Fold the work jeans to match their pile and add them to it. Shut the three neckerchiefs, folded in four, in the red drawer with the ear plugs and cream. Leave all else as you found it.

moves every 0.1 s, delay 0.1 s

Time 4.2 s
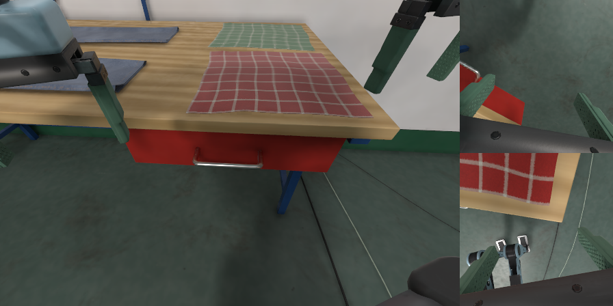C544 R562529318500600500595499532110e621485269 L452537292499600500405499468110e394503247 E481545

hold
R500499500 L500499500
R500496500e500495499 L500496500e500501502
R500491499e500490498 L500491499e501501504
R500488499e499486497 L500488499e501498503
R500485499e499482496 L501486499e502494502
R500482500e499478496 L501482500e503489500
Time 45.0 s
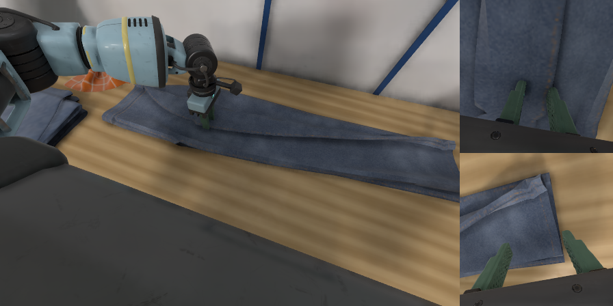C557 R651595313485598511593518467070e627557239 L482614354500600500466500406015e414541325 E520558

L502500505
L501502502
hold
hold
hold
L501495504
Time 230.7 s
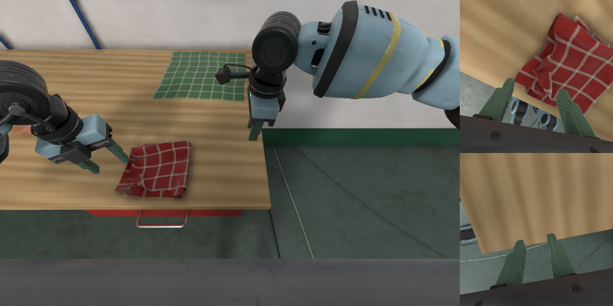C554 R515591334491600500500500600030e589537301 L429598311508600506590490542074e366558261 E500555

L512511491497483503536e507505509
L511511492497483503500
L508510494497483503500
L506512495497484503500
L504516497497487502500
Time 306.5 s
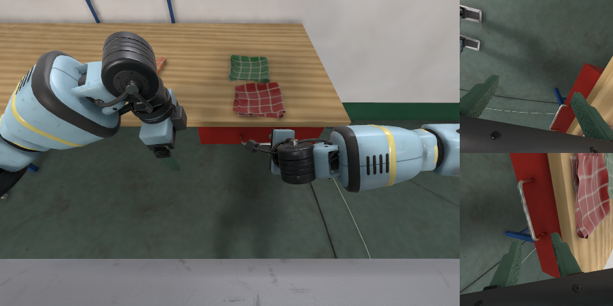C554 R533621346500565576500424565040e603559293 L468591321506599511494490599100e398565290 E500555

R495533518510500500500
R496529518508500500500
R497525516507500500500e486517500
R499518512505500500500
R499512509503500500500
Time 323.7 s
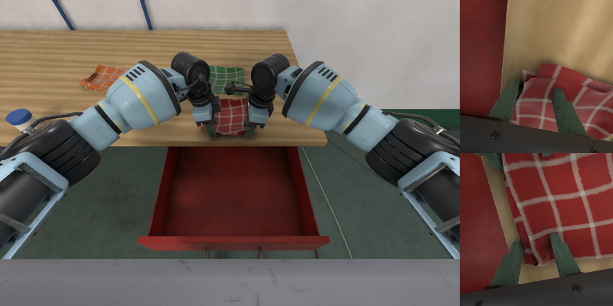C554 R515617359483598505500495600028e576566300 L485616360517598506499494600031e426566299 E500555

R500503504 L499504503499500500497
hold
L499504502
hold
hold
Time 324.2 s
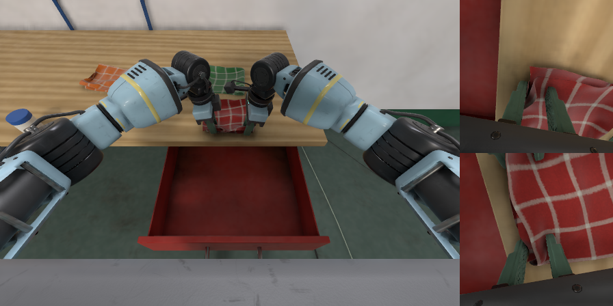C554 R515617360483598505500495600028e576566300 L485616361518598505499495600026e427566300 E500555

R501503503500500500490 L499504502500500500490
R501503504500500500490 L499504504500500500490
R501503505500500500490 L499504504499500500492
R500503504499500500491 L499504504499499500492
R501503503499500500492 L499504503500499501492
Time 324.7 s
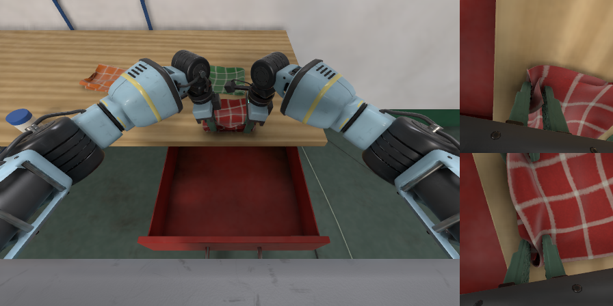C554 R515617362482598506500494600011e574565301 L485616363518598505499495600009e428565300 E500555

R501503501499500500495 L499504502500500501500
hold
hold
hold
hold
R501498499501500500490 L499499499501500500500
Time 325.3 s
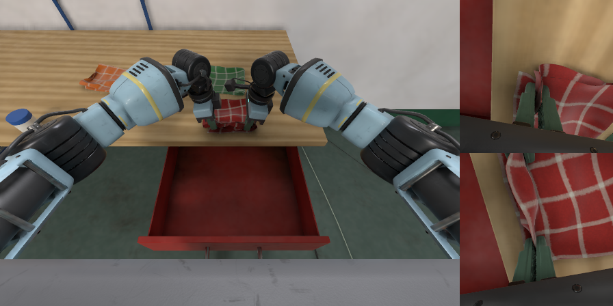C554 R515617362482598505500495600003e574565301 L485616363517598505499495600007e428565300 E500555

R501493497503500500500 L499495498503500500500
R501490496503500500500 L499490497503499500495
R501489496503500500500 L499489496503499500500
R501492498 L499493498
hold
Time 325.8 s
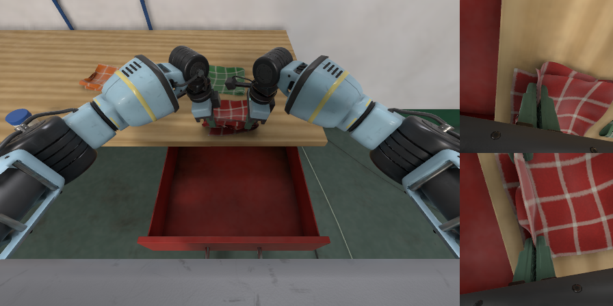C554 R516613360482598510500490599003e579564300 L485612361517598510499490599003e424565299 E500555

hold
hold
L500499500
hold
hold
hold
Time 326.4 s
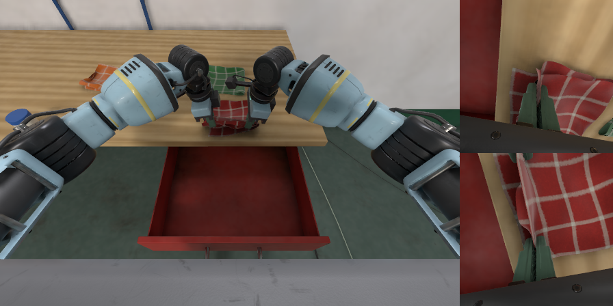C554 R516613360482598510500490599003e579564300 L485612361517598510499490599003e424565299 E500555

R500503500 L500503500
R500506501 L500506500
R500508501 L500508500
R500508501 L500508500
R500508501 L500508500
R500506501 L500507500
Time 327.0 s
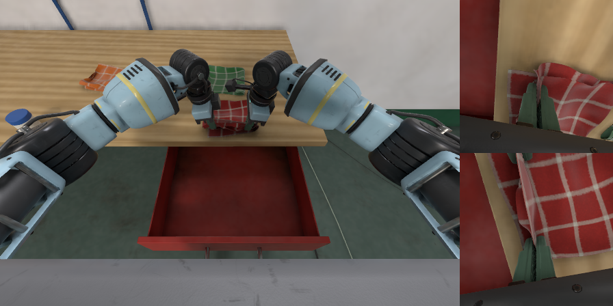C554 R516616360482598510500490599003e578566299 L485615362517598510499490599003e424566299 E500555

R500504500
L499504500
hold
hold
R500501496501501500500 L500504495501500500500
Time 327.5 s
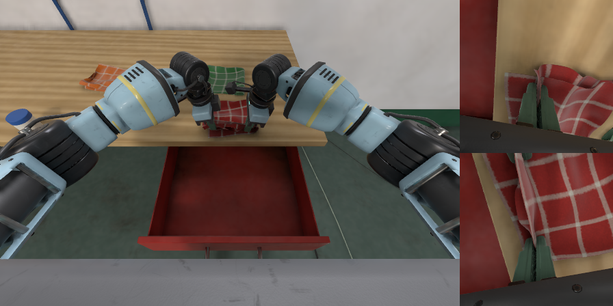C554 R515617361482598510500490599003e578566299 L485616362518598511499490599003e424567299 E500555

R500501491502501500500 L500504490502500500500
R500501488503500500500 L499504487502500500500
R500501488503500499500e512501497 L499504487502500501500
R501502488502500500500e511500497 L499504487502500501500
R501501488502500500500 L500504487502500500500
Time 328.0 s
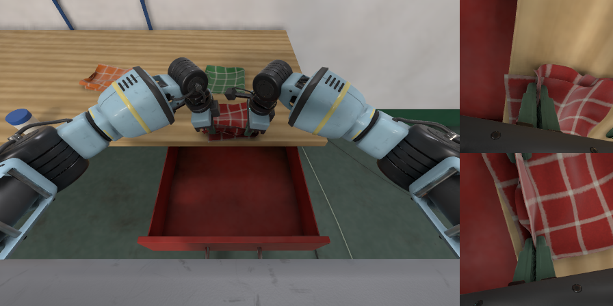C554 R515617355483597515501484599003e584568297 L485616356517597516499484599003e418569297 E500555

R500501489503501500500 L500504487503499500500
R500502489504501500500 L500504487503499500500
R500501489506500500500 L499504488505500500500
R500501491509500500500 L499504490508500500500
R501501493511501500500 L499504492510499501500
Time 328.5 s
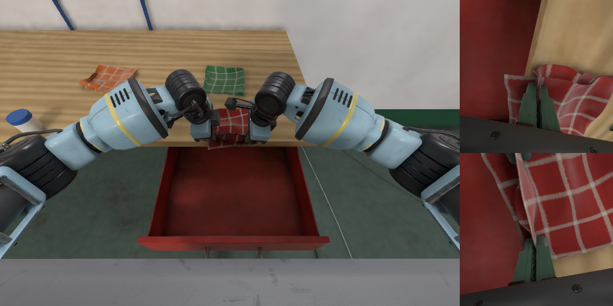C554 R515617349483595526502474596003e590570295 L485616350518595527497473596003e412572293 E500555

R500501494512502500500 L500504492511499501500
R500500495512502500500 L499504492512499500500
R500499495512501500500 L499503493512499500500
R500499495513501501500 L499503494512498500500
R500499495513501501500 L500502495512498500500
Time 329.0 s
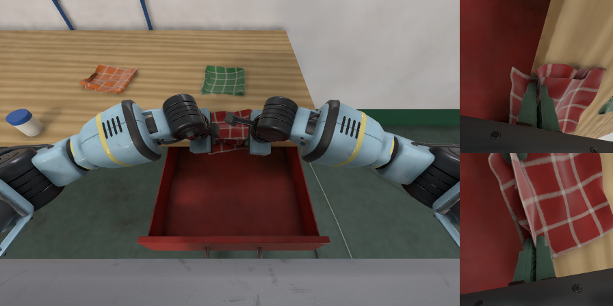C554 R515617346483586548504452588003e595574291 L485616347517586548495452588003e406576289 E500555

R501498496513501500500 L500501496512499500500
R500499497512501500500 L500500497512499500500
R500499499507501500500 L500499498508499500500
R500500499
hold
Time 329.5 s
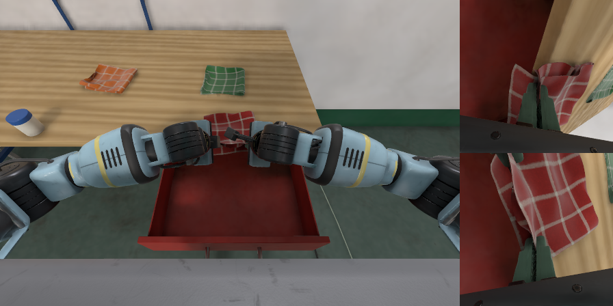C554 R516617344484577561506439579003e597577288 L485616345516577561494439579003e404579286 E500555

hold
hold
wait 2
R500499499501500500527 L500499499501500500527
R500498497502500500500 L500498497
R500497496 L500498496501500500500
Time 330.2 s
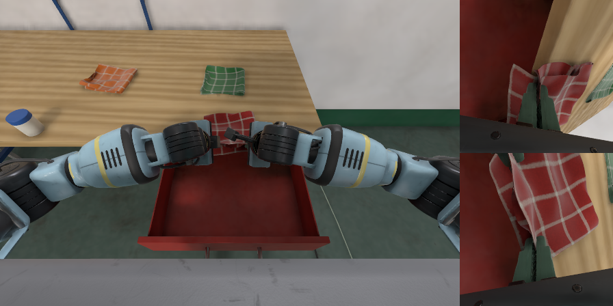C554 R515617344484577562505438579003e598577288 L485616345516577562494438578012e404579286 E500555

R500497496501500500500 L500497496502500500500
R500497497502500500500 L500498496e499508496
R500498497e502498500 L500498496501500500500e501510495
R500499498
R500499499
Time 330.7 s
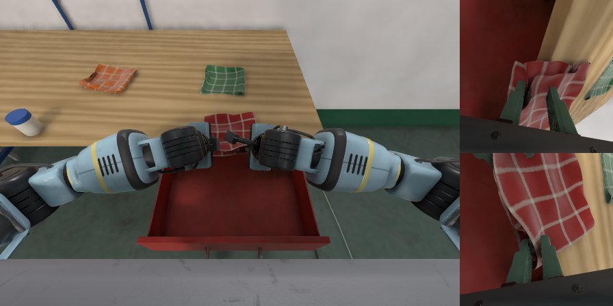C554 R516615342484575564505436577028e598576288 L485614343516576564494436577030e404582285 E500555

hold
hold
hold
hold
hold
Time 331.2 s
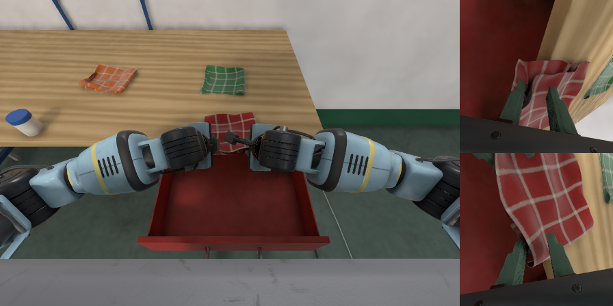C554 R516615342484575564505436577030e598576288 L485614343516576564494436577030e404582284 E500555

hold
B495500500
B483500500
B468500500
B459500500
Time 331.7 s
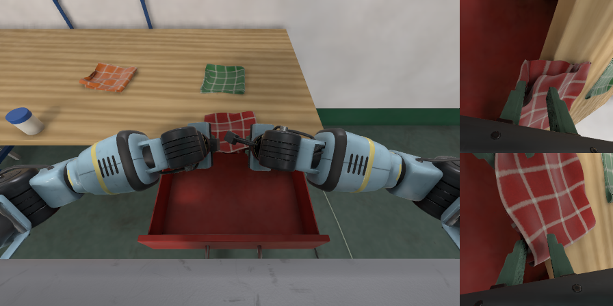C554 R516615341484576563505437577030e598576284 L485615342516576563494437577030e404582281 E500555

B461500499
B472500499
hold
hold
hold
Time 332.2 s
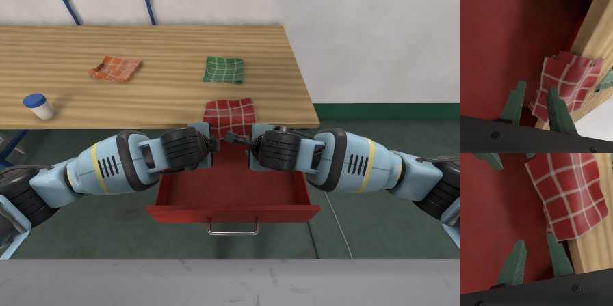C554 R515615342484575564505436577030e598576289 L485614343516575564494436577030e404582286 E500555

hold
hold
hold
hold
hold
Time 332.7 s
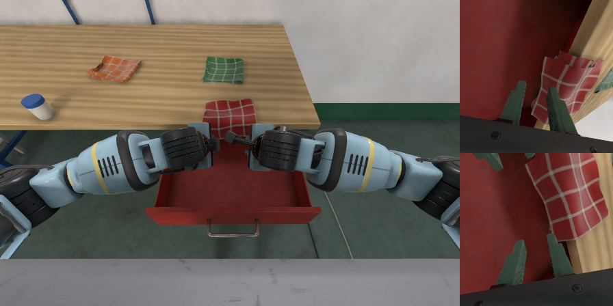C554 R515615342484575564505436577030e598576288 L485614343516576564494436577030e404582285 E500555

hold
hold
hold
hold
hold
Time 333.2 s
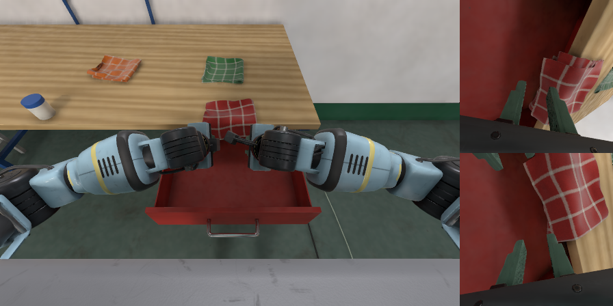C554 R515615342484576564505436577030e598576288 L485614343516576564494436577030e404582284 E500555

hold
hold
hold
hold
hold
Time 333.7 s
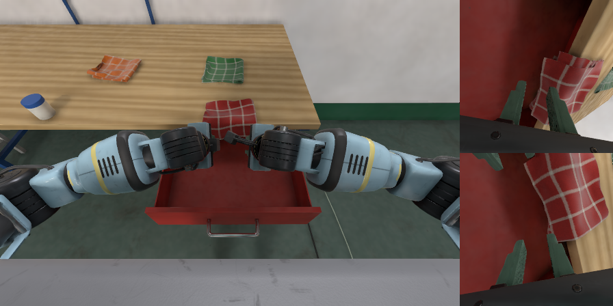C554 R515615342484576564505436577030e598576288 L485614343516576564494436577030e404582284 E500555

hold
hold
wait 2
R500501502504500500540 L492493498499500500530
R500503504509499499540 L483487497498500500500
R500504504512499498540 L477482496497500500500
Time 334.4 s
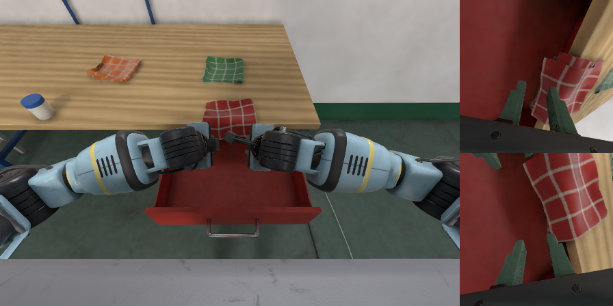C554 R515615342484573567505433574044e599577287 L482612342516576563494437578042e401580284 E500555

R501505505513499498540 L474479495496500500500
R501505506514499499540 L473478495496501500500e476482495
R501505506515499499530 L472478495496501500500e476481494
R501505506514499499500 L472478495496500500500e477482492
R500504506514499498500 L473479495496500500500
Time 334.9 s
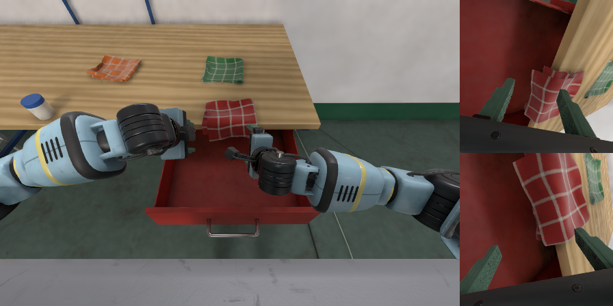C554 R516618345484554583501416555110e599583283 L468601339516580557495443582060e388571280 E500555

R501505506514499498500 L473478495496500500500
R500505505514499499500 L473479495496500500500
R500504504513499499500 L474480495496500500500
R500504504512499499500 L477482496497500500500
R501503504510499499500 L483486497497500500500
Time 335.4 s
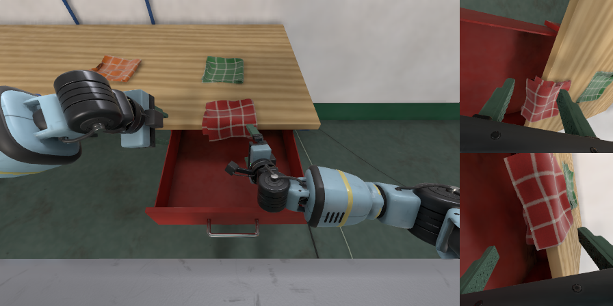C554 R516621348483532593497405532110e598589279 L454590336516584552495448586060e378564274 E500555

R501502503506499499500 L488490498
R500502501503500499500 L494495499
hold
R500500500500500500500
hold
